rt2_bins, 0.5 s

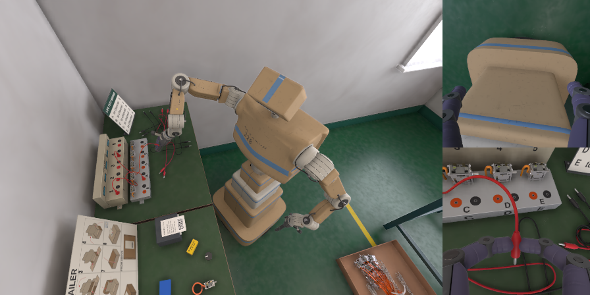R 477 -446 902, 43 -46 -77, -59 -80 15, 4, tips 0 -11 129, 0 10 129. L 26 314 501, -13 -23 -96, 99 7 -15, 126, tips 0 75 146, 0 -74 147. Base. Camera 650 382 1890, -39 -47 -80, -79 61 2

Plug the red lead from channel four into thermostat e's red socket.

0 151 88 149 87 66 121 255 128 128 128 128 128 128 128 128 128 128 128 128 0 128 128 128 128 128 128 128 128 128
